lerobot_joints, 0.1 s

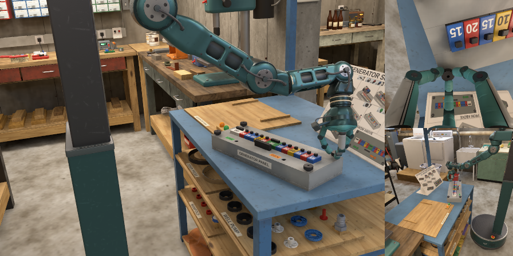R joints 2 48 44 -28 -102 -72, 611 -45 81, 8 17 -98, 39 90 18, 21, tips 0 -20 152, 15 9 152, -16 9 152. Torso joints 713. Base. Camera -113 -959 576, 26 90 -34, 95 -30 -6
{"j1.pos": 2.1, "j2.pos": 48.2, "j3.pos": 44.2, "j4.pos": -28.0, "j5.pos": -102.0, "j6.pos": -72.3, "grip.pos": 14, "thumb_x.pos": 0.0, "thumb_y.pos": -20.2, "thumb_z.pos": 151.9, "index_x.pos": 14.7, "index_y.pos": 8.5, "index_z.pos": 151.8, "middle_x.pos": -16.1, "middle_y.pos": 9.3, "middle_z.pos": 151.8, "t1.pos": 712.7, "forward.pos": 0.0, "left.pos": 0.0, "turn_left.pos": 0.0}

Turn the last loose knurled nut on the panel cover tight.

{"j1.pos": 3.0, "j2.pos": 52.6, "j3.pos": 35.2, "j4.pos": -20.0, "j5.pos": -109.8, "j6.pos": -44.4, "grip.pos": 4, "thumb_x.pos": 0.0, "thumb_y.pos": -1.8, "thumb_z.pos": 143.1, "index_x.pos": -6.5, "index_y.pos": -4.4, "index_z.pos": 138.0, "middle_x.pos": 6.1, "middle_y.pos": -4.0, "middle_z.pos": 138.0, "t1.pos": 712.7, "forward.pos": 0.0, "left.pos": 0.0, "turn_left.pos": 0.0}
